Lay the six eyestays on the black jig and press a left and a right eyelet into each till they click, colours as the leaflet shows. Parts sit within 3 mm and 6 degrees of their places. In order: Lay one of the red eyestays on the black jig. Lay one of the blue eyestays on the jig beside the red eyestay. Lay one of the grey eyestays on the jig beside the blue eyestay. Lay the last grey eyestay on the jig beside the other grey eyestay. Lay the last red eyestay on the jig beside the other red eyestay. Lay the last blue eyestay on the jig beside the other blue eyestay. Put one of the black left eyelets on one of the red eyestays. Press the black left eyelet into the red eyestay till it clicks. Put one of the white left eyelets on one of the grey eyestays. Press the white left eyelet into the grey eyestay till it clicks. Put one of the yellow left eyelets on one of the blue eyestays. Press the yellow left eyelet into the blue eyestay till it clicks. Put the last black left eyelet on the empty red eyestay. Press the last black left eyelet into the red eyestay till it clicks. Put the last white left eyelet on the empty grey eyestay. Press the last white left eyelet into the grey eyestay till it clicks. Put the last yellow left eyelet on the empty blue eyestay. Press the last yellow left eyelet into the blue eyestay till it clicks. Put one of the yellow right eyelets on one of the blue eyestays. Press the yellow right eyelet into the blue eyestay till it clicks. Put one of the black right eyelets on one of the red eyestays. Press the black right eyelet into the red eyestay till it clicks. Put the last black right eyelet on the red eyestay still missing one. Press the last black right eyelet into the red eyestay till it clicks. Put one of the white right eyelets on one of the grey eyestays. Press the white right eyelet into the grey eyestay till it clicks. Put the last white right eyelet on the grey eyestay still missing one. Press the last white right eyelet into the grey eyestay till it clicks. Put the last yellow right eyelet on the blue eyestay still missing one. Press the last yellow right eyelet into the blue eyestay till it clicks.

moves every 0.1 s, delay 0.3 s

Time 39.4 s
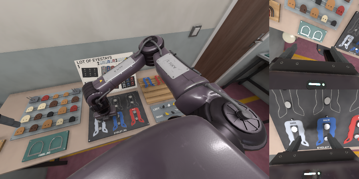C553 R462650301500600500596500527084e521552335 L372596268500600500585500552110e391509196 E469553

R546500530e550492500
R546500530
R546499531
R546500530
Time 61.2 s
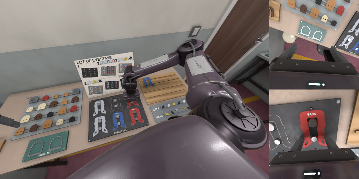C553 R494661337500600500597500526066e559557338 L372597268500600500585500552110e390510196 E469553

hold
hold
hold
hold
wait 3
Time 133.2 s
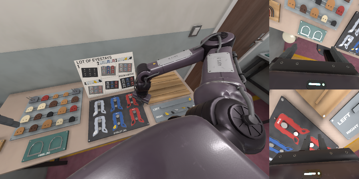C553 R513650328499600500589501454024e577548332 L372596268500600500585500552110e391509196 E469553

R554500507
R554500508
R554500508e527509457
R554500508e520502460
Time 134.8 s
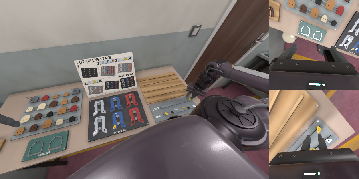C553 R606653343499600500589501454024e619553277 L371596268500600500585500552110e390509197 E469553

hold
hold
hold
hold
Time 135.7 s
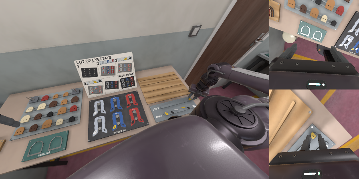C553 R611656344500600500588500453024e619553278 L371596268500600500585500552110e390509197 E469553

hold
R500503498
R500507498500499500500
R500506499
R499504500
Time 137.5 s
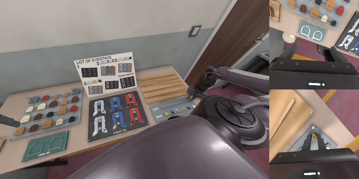C553 R610660344500600500589500454020e619554280 L371596268500600500585500552110e390509197 E469553

hold
hold
hold
R499492498501500500492
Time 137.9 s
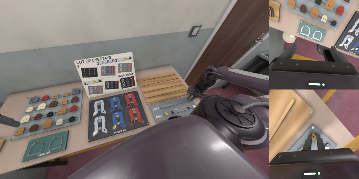C553 R610660344500600499589500454015e619553280 L371596268500600500585500552110e390509197 E469553

R497484498501500500492
R487481496500500500492e501501494
R474481495e501504495
R461486494
R452492493
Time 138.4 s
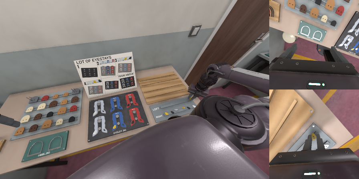C553 R609655343500600500589500454015e619553278 L371596268500600500585500552110e390509197 E469553

R449496492
R448498492
R449499492e495504522
R449499491e491506526
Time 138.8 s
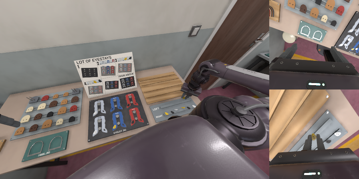C553 R591650341500600500589500454015e619554278 L371596268500600500585500552110e390509197 E469553

R448499491500501500500
R448499492
R448500492
R449500492500500501500
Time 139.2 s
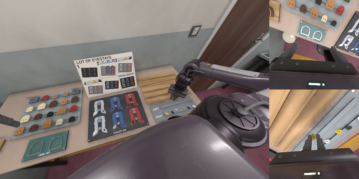C553 R568650338500600500589500454015e617555287 L371596268500600500585500552110e390509197 E469553

R449499491
R449499491
R448499492e461501544
R448499492e457501541
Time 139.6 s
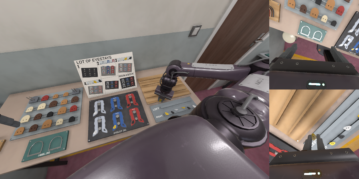C553 R545650334500600500588500453015e609556304 L371596268500600500585500552110e390509196 E469553

R449499493e453501537
R450500492500501500500
R449499491
R449499491e444496524
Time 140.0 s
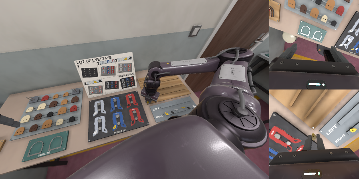C553 R521650331500600500588500453015e593557322 L371596268500600500585500552110e390509196 E469553

R449499492e443493519
R449499493e443492514
R450499492e444491508
R450499492e446495504
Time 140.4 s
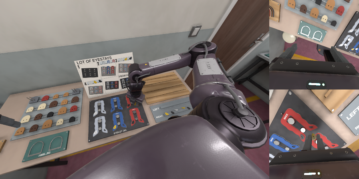C553 R498651327500600500588500452015e570558335 L372597268500600500585500552110e390510196 E469553

R450501492
R453504492
R461508494
R471512496
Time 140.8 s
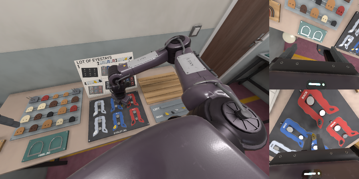C553 R476650324501600500588499452015e545553339 L372596268500600500585500552110e391509196 E469553

R483513497500501501500
R494511499
R500507499
hold
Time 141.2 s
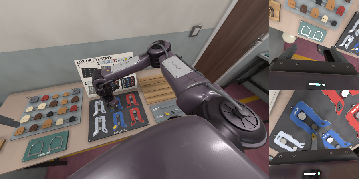C553 R460655322501600500588499452015e527557337 L372596268500600500585500552110e391509196 E469553

hold
R501499500
hold
hold
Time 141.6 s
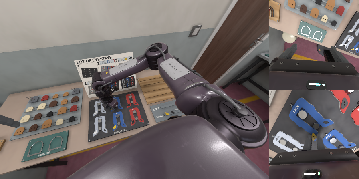C553 R458657321500600500588500452015e525559336 L372596268500600500585500552110e391509196 E469553

R502499500
R503499500
hold
hold
hold
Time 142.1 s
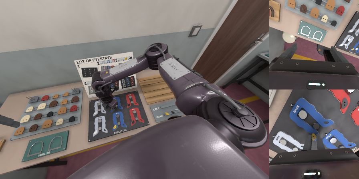C553 R458657322500600500588500452015e525559336 L372596268500600500585500552110e391509196 E469553

R501502500
R502504500
R502505499
R501504499
R501503499
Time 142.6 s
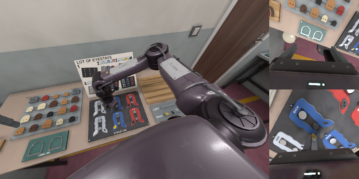C553 R459658322500600500588500452015e525559336 L372596268500600500585500552110e391509196 E469553

R501502500
R502501500
hold
hold
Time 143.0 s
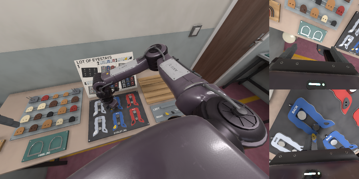C553 R459660322500600500588500452015e525561336 L372596268500600500585500552110e391509196 E469553

R501500499500499500510
R501500499500499500506
hold
hold
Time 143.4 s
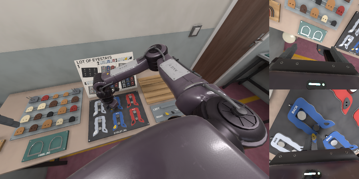C553 R459660322500600500588500452015e525561336 L372596268500600500585500552110e391509196 E469553

R502500500
hold
hold
R501496500
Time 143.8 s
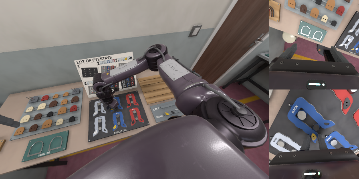C553 R459660322500600500588500453024e525561336 L372596268500600500585500552110e391509196 E469553

R501493500500501500479
R501494499
hold
hold
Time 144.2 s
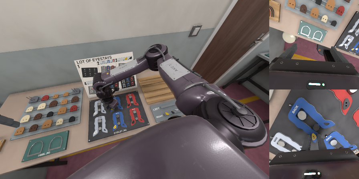C553 R459659322500600500588500452014e525560336 L372596268500600500585500552110e391509196 E469553

hold
R501501500
R501503500
R502506500
R502507499
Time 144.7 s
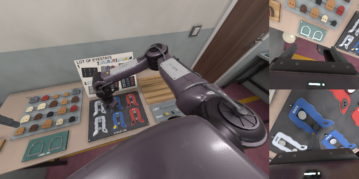C553 R459658322500600500588500452000e525560336 L372596268500600500585500552110e391509196 E469553

R502508499
R502510499
hold
hold
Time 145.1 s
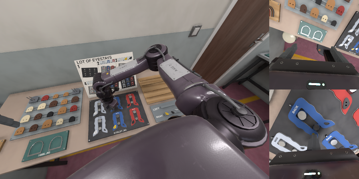C553 R458660322500600500588500452000e525561336 L372596268500600500585500552110e391509196 E469553

R502503499e496499499
R503496499500499500524
R506485499500496500500
R513476498500492500500
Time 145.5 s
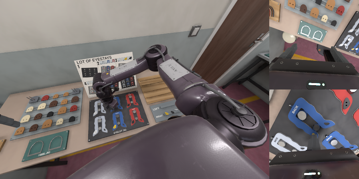C553 R458660323500600500588500452000e524561336 L371596268500600500585500552110e390509197 E469553

R526478497500487500500
R539485496500484500500
R545492496500483500500
R546497496500482500500
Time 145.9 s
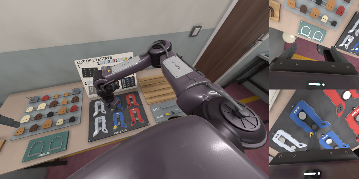C553 R463653321500600500592500460000e528557337 L372597267500600500585500552110e391509196 E469553

R547499495500482500500e539494500
R547499495500482500500e542492498
R547500494499482500500
R547500495499482499500
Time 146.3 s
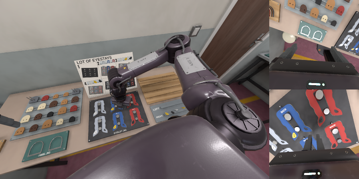C553 R482650320500600500599500486020e544553339 L372596268500600500585500552110e391509196 E469553

R548500495500482499500
R547500495500482500500
R547500495500482500500
R547500495500482500500
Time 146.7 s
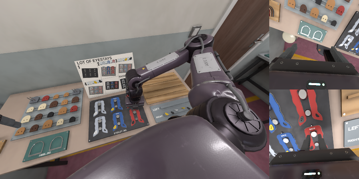C553 R502651318500600500599500514024e564552337 L372598268500600500585500552110e390510196 E469553

R547500495500483500500
R547500495500482500500
R546500494500482499500e548514450
R546501494500482499500
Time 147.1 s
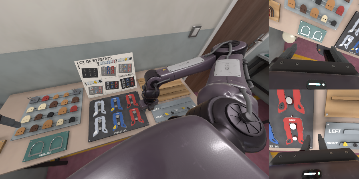C553 R523651316499600500591501541024e587553327 L372597268500600500585500552110e390509196 E469553

R544502495500482500500
R541504496500482500500e525500448
R535508496500482499500e516493463
R527510497500482499500e510493475
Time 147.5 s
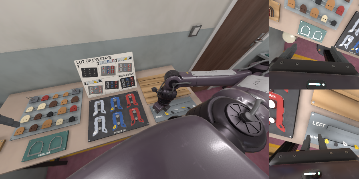C553 R543650314500600500577500564024e609557304 L371596268500600500585500552110e390509196 E469553

R515511498500485500500
R507510499501490500500
R503505499501495500500
R501501499
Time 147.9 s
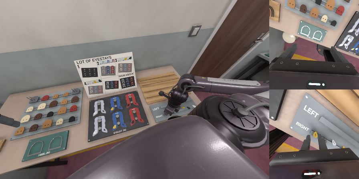C553 R557654313500600500557500582024e618556285 L371596268500600500585500552110e390509197 E469553

hold
hold
hold
hold
